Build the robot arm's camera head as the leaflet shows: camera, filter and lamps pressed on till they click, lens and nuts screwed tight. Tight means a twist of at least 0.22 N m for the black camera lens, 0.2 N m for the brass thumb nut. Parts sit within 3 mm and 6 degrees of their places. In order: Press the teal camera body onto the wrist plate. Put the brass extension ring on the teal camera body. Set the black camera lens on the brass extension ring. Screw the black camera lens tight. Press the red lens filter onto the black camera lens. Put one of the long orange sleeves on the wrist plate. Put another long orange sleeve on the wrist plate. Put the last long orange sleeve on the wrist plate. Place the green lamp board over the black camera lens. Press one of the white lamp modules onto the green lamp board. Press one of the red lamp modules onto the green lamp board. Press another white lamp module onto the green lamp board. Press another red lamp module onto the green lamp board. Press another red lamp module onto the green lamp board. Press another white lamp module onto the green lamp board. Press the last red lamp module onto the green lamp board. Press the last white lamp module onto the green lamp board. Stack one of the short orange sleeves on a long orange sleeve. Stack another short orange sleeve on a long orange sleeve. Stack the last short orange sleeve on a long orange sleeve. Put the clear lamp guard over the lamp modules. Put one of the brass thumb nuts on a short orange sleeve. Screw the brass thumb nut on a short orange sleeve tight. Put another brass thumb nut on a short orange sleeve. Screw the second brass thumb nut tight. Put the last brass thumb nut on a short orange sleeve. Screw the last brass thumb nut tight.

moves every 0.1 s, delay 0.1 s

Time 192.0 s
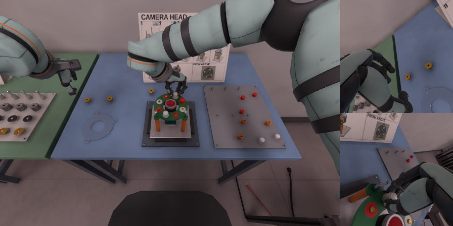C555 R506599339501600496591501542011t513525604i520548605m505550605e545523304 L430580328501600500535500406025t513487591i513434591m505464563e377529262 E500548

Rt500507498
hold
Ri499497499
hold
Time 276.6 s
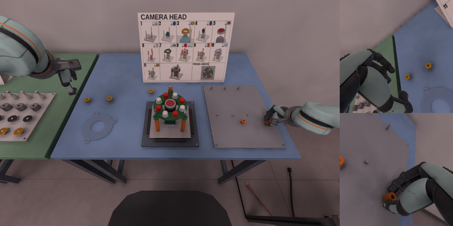C555 R600625326500600500525500597013t513525604i520550606m505551605e630533258 L429580328500600500535500406025t513487591i513434591m505464563e376529262 E500548

Rt500501500i500497500m500499500
Rt500505498i499498498m500498498
Rt501510497i499497498m499496497
Rt501512496i499496497m499495497
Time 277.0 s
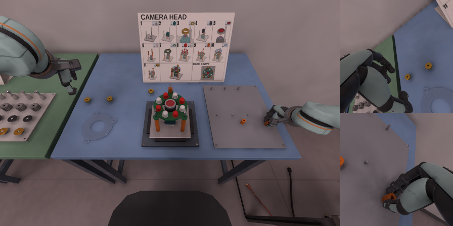C555 R600625326500600500525500597010t513525605i520546606m506549606e630533258 L429580328500600500535500406025t513487591i513434591m505464563e376529262 E500548

Rt501507498i499497499m500497499
hold
hold
R500489499m500496498
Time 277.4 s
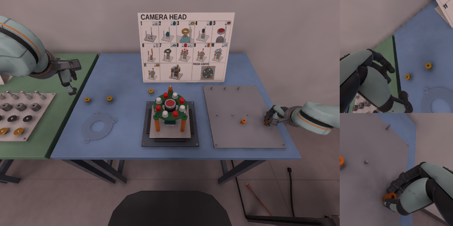C555 R600625326500600500525500597009t513527604i520547605m505549605e630533258 L429580328500600500535500406025t513487591i513434591m505464563e376529262 E500548

R498478499
R490468499501498500500
R480462498500494500500
R468463497500490500500t500507498
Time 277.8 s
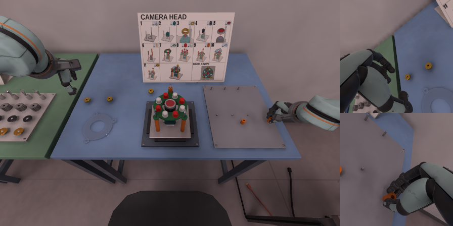C555 R598617325500600500523500597009t513526604i520547605m506549605e630531254 L429580328500600500535500406025t513487591i513434591m505464563e376529262 E500548

R457468496500487500500t500508498i499496498m500496498
R453471496500486500500t500509497i499495498m500495498
R453471496500485500500t500510497
R453471496500485500500m499495498
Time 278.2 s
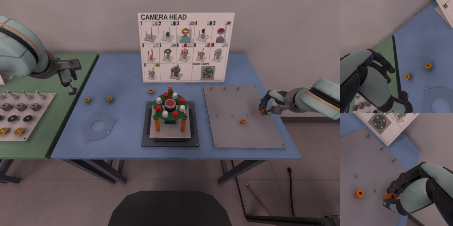C555 R581603324500600500506500600009t513526604i520546605m506549605e629527254 L429580328500600500535500406025t513487591i513434591m505464563e376529263 E500548

R453471495500486500500
R453471495499486501500
R453471496499485501500
R453471496500485501500e481482523
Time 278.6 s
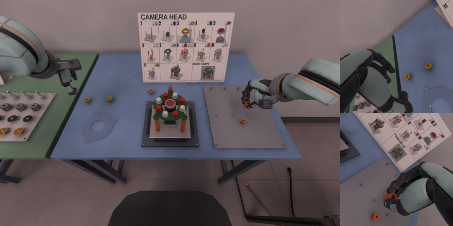C555 R560590322500600500484500599008t513527604i520546605m505549605e625522262 L429580328500600500535500406025t513487591i513434591m505464563e376529263 E500548

R452473496500485501500
R450478496500485500500
R448485495500484501500
R447493495500484501500
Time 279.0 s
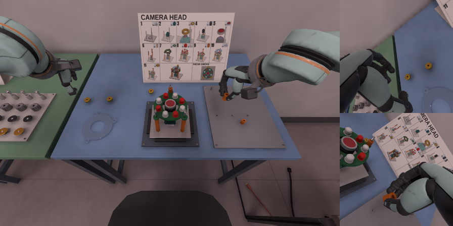C555 R539580321501600500461500592008t513527604i520546605m505549605e615515274 L429580328500600500535500406025t513487591i513434591m505464563e376529263 E500548

R447501496500485501500e463495534
R447507496500485501500e460500534
R447511495500485501500e459506533
R448514495500485501500e457508530
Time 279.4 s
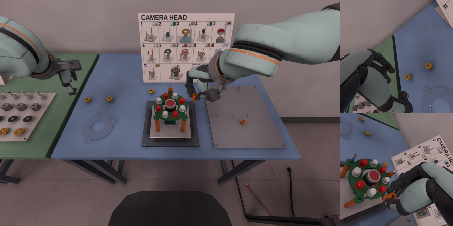C555 R515580319501600500441501581008t513527604i520546605m505549605e599512288 L430580328500600500535500406025t513487591i513434591m505464563e376529262 E500548

R450514495500486502500
R459511496501489502500
R470508497501491501500
R485504499
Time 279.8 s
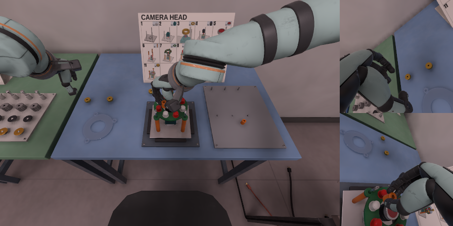C555 R494586317501600500426501567008t513527604i520546605m505549605e581515299 L430580328500600500535500406025t513487591i513434591m505464563e377529262 E500548

hold
R501499499
R501499499500500501500
hold
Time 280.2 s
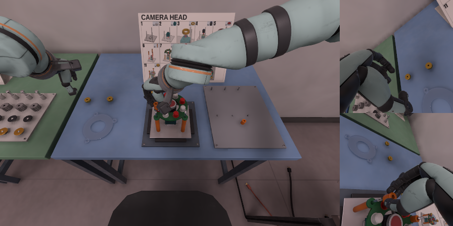C555 R490587317501600500423500564008t513527604i520546605m505549605e577517300 L430580328500600500535500406025t513487591i513434591m505464563e377529262 E500548

R500500498502500500500
R498502496503500500500
R499504496
R500504498
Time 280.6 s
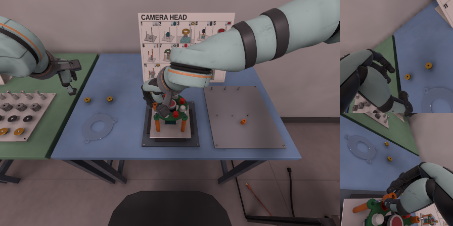C555 R489588316500600502423499563008t513527604i520546605m505549605e577517301 L430580328501600500535500406025t513487591i513434591m505464563e377529262 E500548

R501504499
R501504499
hold
hold
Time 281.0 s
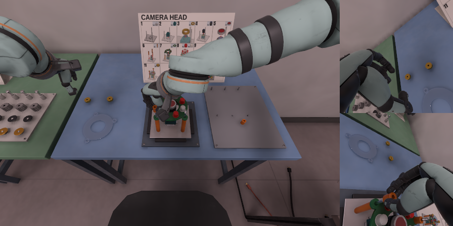C555 R489590316500600502423499563008t513527604i520546605m505549605e576518302 L430580328501600500535500406025t513487591i513434591m505464563e377529262 E500548

hold
hold
R502499499
R503499499
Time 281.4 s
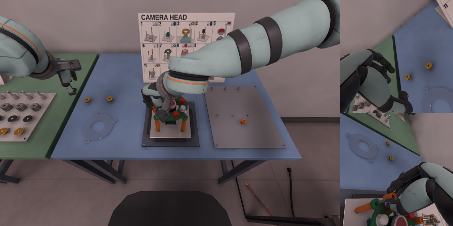C555 R489590316500600502423499563008t513527604i520546605m505549605e576519302 L430580328501600500535500406025t513487591i513434591m505464563e377529262 E500548

hold
hold
R501502498
R501505498
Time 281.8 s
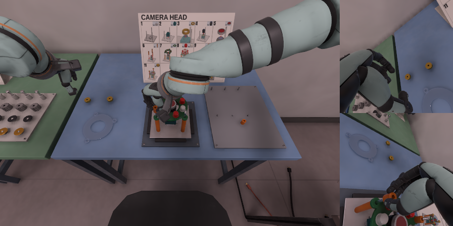C555 R489590316500600502423499563008t513527604i520546605m505549605e577519302 L430580328501600500535500406025t513487591i513434591m505464563e377529262 E500548

R502506499
R502505499
hold
hold
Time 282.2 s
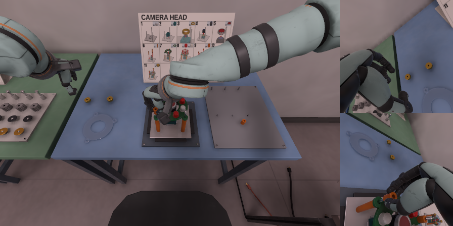C555 R489593316500600502423499564008t513527604i520546605m505549605e576520302 L430580328501600500535500406025t513487591i513434591m505464563e377529262 E500548

hold
R501500499
R501499499
hold
R501499499
R501499498t500508498m500494498
hold
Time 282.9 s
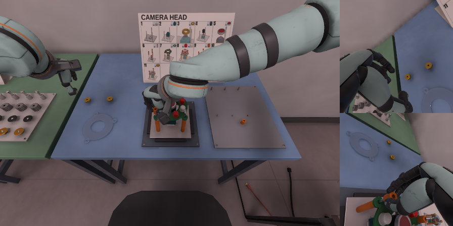C555 R489593316500600502423499564008t513527604i520546605m505549605e576520302 L430580328501600500535500406025t513487591i513434591m505464563e377529262 E500548

R501500498
R502500498
hold
R503500498
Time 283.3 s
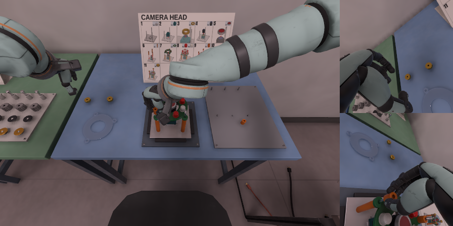C555 R489593316500600502423499564008t512527604i520546605m505549605e576520302 L430580328501600500535500406025t513487591i513434591m505464563e377529262 E500548

R503500499
hold
R501501500
hold
R501501499
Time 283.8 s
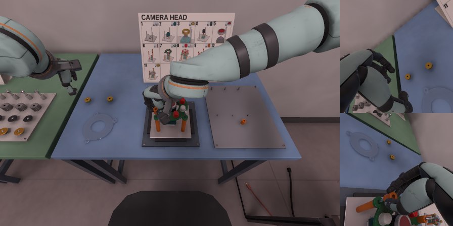C555 R489593316500600502423499563008t512527604i520546605m505549605e576520303 L430580328501600500535500406025t513487591i513434591m505464563e377529263 E500548

R501501498
hold
hold
hold
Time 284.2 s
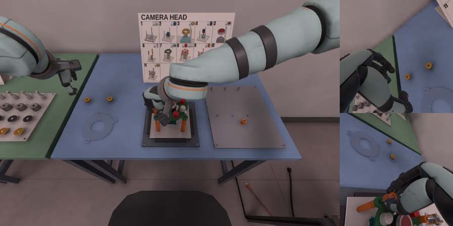C555 R489594316500600502423499563008t512527604i520546605m505549606e576521303 L430580328501600500535500406025t513487591i513434591m505464563e377529262 E500548

R502505498
R502511498
R502511499
R502508499m500493496
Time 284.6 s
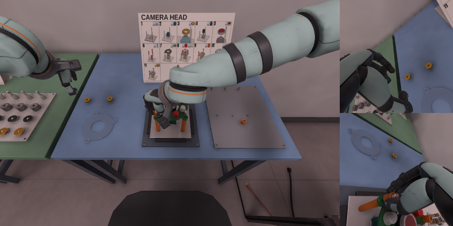C555 R489597316500600502423499563008t512527604i520546605m505549606e576523303 L430580328501600500535500406025t513487591i513434591m505464563e377529262 E500548

hold
Rt501506498i499497499m500495497
Rt500502500i500499500m500498500
Rt500499500i500501500m500500501
Rt500498500i500501500m500501500
Rt500498500i500502500m500502500
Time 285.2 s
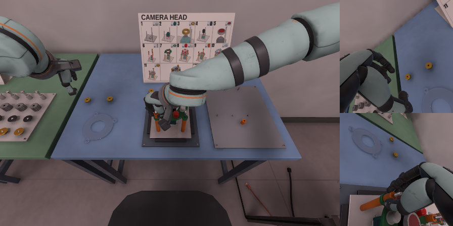C555 R489599316500600502423499563011t512526604i520548606m505551606e576524304 L430580328501600500535500406025t513487591i513434591m505464563e377529262 E500548

Rt500497500i500502500
Rt500495500i500507500m500507500
Rt500496500i500509499m500507499
Rt501498500m500504499
Ri500503500
